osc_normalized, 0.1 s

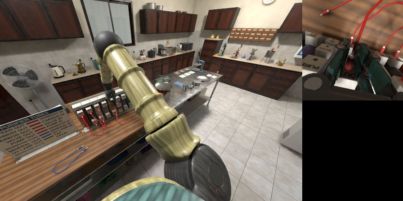R 858 -474 236, 0 0 -100, 23 97 0, 20. Base. Head -54 36. Camera 102 -71 845, 48 -65 -59, -81 -59 0

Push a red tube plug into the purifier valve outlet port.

[0.000, 0.000, 0.000, 0.000, 0.000, 0.000, 0.48, 0.000, 0.000, 0.000, 0.000, 0.000]
